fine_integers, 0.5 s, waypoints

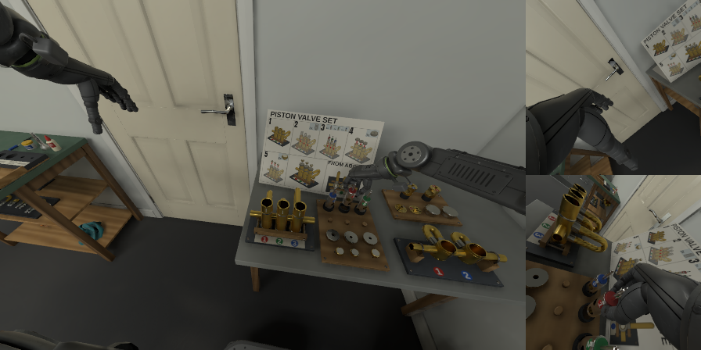R 584 -215 105, 0 0 -100, 46 89 0, 11, tips 13 23 104, 13 57 105, 5 36 54, -8 34 49, -18 33 44. L 446 368 386, 0 0 -100, -100 0 0, 81, tips 13 10 103, 18 -89 104, 3 -90 105, -11 -90 102, -24 -88 86. Base. Camera 136 13 559, 72 11 -68, 15 -99 0
58391,-21536,10541,-7468,-30495,39,1139,1253,2279,10408,1273,5727,10494,504,3630,5421,-799,3365,4867,-1790,3345,4385,44573,36800,38558,22202,-22194,-20,8060,1265,1039,10329,1773,-8906,10424,337,-8956,10524,-1052,-9012,10210,-2364,-8788,8574,0,0,0

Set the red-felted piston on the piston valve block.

56146,-16352,21800,-9529,-29914,62,0,1470,4242,9716,1575,3742,9800,503,3773,5306,-894,3553,4705,-1811,3540,4229,44544,36826,38576,22211,-22202,-7,8060,1264,1039,10329,1773,-8906,10424,337,-8956,10525,-1052,-9012,10210,-2364,-8788,8574,5,-3,0
